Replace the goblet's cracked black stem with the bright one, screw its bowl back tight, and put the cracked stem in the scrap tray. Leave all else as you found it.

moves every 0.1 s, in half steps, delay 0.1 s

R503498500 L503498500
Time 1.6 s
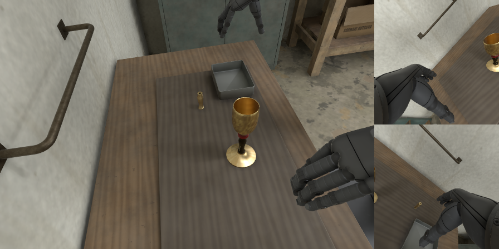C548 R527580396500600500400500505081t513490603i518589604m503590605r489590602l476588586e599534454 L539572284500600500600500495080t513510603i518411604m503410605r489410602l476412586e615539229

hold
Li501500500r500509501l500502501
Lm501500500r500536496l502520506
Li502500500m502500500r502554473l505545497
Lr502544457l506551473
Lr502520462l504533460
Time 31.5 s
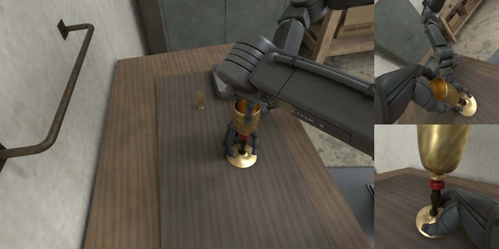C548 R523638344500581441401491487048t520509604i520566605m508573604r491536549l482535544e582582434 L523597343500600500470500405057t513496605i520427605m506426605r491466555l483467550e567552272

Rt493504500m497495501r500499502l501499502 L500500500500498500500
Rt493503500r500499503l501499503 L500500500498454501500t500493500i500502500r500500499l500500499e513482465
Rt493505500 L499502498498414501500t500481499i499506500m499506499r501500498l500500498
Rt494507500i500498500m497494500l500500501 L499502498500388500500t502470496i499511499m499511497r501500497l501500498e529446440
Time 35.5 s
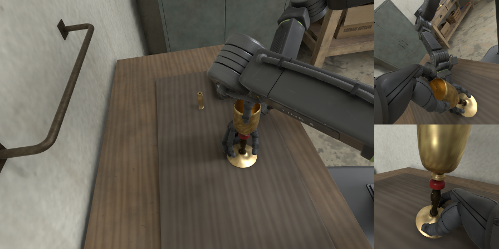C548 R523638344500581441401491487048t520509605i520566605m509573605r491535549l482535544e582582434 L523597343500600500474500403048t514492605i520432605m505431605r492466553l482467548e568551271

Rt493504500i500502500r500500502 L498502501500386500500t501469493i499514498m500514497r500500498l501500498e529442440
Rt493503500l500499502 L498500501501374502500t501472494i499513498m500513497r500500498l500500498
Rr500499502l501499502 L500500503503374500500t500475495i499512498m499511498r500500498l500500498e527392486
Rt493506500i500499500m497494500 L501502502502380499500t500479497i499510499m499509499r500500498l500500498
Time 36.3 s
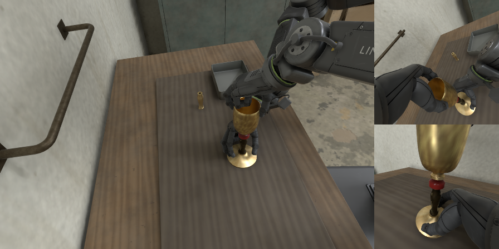C548 R523638344500581441401491487048t520509604i520566605m509573604r492535550l482534546e582582434 L523597344501600500593499464049t513491605i520430605m505428605r492466548l482466543e573528269

Rt493507500m497493501r500501498l500501498 L499502498500362500500t502491499i499508499m500509498l500499500e478472606
Rt493506500i500501500m497494501r500500499l500501500 L500502500499362498500t501484498i499512499m500512498r499499500e486456632
Rt493505500i500502500m497495501r500500501l500500501 L502502499497364500500t501476495i498515498m499515497e499448650
Rt493504500r500499502 L504502499497366500500e512450660
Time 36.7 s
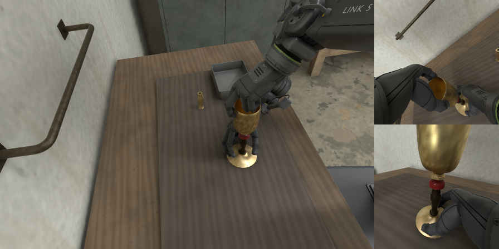C548 R523638344500581441401491487048t520509605i520566605m509573604r492535549l482534545e582582434 L523597344500600501594499535048t515491605i520430605m505429605r492465548l482465543e570524283

Rt493503500r500499503l500499502 L504500499497372500500t500483498i499511499m500510499e518472648
Rt493504500 L504500499499400498500t499495500i500504500m500503500e517490613
Rt493506500i500499500m496494501r500500501 L504500502499434498500t498501500i500499500m501499500e513500576
Rt493508500i500498500m496493500r500500499l501500499 L506500501500466497500i500499500m500499500
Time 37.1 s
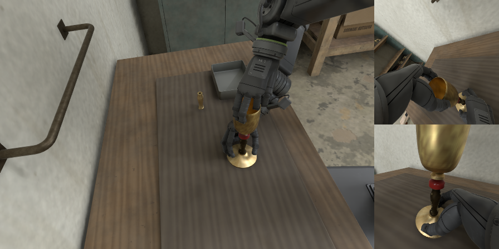C548 R523638344500580441401491487049t520509605i520567605m509573605r492534552l482533547e582582434 L522597343499600500546500589050t516492605i521429605m505429605r491465548l482465543e573517310

Rt493509499r500500498l501501498
hold
Rt493508499r500501498
Rt493506500i500501500m497494501 Li499502500
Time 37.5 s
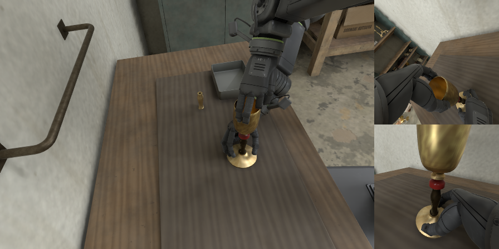C548 R523638344500581441401491487048t520509604i520566605m509573604r492535550l482534545e582582434 L523597343499600500540500592052t515492605i521428605m505427605r491465548l482465543e574517312

Rt493504500i500502500m497495501r500501500 L501502502500502500500t499503500i499499500m500498500
Rr500500502l500499501 L502502499500516500500
Rt493503500i500502500r500499502l500499502 L502502499499536498500t500503500i499498500m500497499e494498466
Rt493504500i500501500r500499502 L500500500499570498500t499504500i499497500m500497500r500500501l500500501
Rt493506500i500499500m497494500 L500502500502602499500m500499500l500500503e497488411
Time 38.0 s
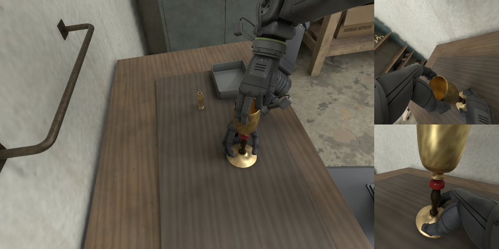C548 R523638344500581441401491487049t520509604i520568605m509573604r492534551l482533546e582582434 L523597343500600500558500582058t515495605i520425605m506424605r491465548l482465544e573516307

Rt493508500i500498500m497493500r500500499l500501500 L500500500502624499500t498502500i500499500r500501505l500502504e494504378
Rt494510499i500497500m497492500r500500498l500501498 L502500499502632499500r500500504l500501502e494522361
L499500498501634502500r500500503l501502503e497538356
Rt493508500i500499500r500501498 L499500498501634502500r500500502
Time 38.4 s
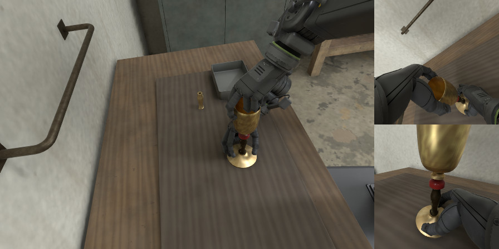C548 R523638344500581441401491487048t520509604i520566605m509573604r492534550l482534546e582582434 L523597344501600500596499528061t513497605i520424605m506424605r491465552l481467547e573517292

Rt493506500i500501500m497493501 L502502499501636502500l501501502
Rt493505500i500502500m497494501r499501500 L502502499502634499500r500500502
Rt493504500m497495501r500500501l500500501 L499500498502626499500r500500501l500500501
Rt493503500i500502500r500499502l500499502 L494498499503616500500e496582440
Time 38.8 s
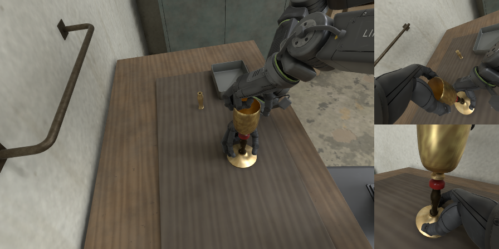C548 R523638344500581441401491487048t520509605i520567605m509573605r492535549l482534545e582582434 L524597344501600499580498440061t513498605i520424605m505424605r491465555l482468549e574525269

Rr500499502 L494498499504616502500r500501501e485630448
Rt493504500 L496500498503622500500
Rt493507500i500499500m497493500 L498502494502628499500i500501500m500501500
Rt494511499i500497500m497492500r500501499l501501499 L500502497503632498500t500491500i500505500m500505500r500500499l500499499
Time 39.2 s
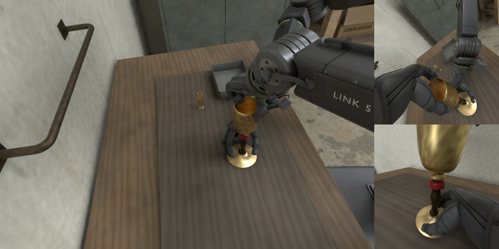C548 R523638344500581441401491487049t520509605i520568605m509573605r492534551l482533547e582582434 L523597343500600498529498404061t513497605i520424605m505424605r491466555l482468550e572541263

Rt494513499i500496500m497491500r500500498l501501498 L501500502504614499500t500499500i500502500m500502500r501500500l500499500
Rr500500498 L502500503504582499500t500496500i500504500m500504500r500500501e475524562
Rt494510499i500499500m497492500r500500498l500500498 L501500502502538499500i500502500m500501500r500500501
Rt493508499i500501500m497493500l500501499 L500502500500498500500t500487499i500506500m500506499r500500498l501500499
